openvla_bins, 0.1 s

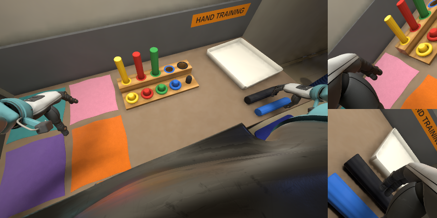R 578 -45 624, 15 43 89, -37 -81 45, 60, tips 15 9 124, 21 84 126, 4 85 126. L -315 22 420, 0 49 87, 12 87 -48, 96, tips 15 12 123, 21 -106 124, 4 -106 125. Base. Head -22 61. Camera 1409, 0 -49 -87

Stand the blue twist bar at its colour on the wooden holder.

129 128 128 128 128 128 160 128 128 128 128 128 128 128 128 128 128 128 128 128 128 128 255 128 128 128 128 128 128 128 128 128 128 128 128 128 128
